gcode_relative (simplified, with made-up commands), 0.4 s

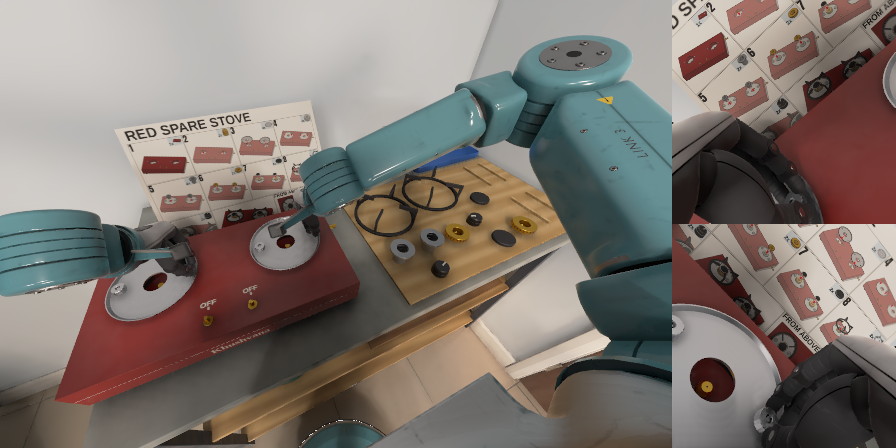R 511 -114 915, 3 -6 -100, 100 1 3, 6, tips 13 35 124, 22 61 126, 6 50 122. L 512 139 916, 4 -5 -100, -100 -1 -4, 9, tips 18 -32 124, 24 -55 125, 6 -58 126. Base. Head -23 46. Camera 179 -33 1275, 64 -27 -72, -39 -92 0

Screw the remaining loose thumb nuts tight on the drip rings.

T1 G91 G1 X0.7 Y-0.6 Z3.3 A0.0 B0.0 C0.0 S14.5
T1 M100 (thumb) -2.1 -9.1 1.1
T1 M100 (index) 0.0 7.6 0.8
T1 M100 (middle) -0.4 7.6 0.9
T2 G91 G1 X-0.6 Y-0.2 Z2.9 A0.0 B0.0 C0.0 S17.5
T2 M100 (thumb) 1.2 7.8 1.4
T2 M100 (index) 0.7 -7.8 0.7
T2 M100 (middle) -0.1 -7.7 1.1
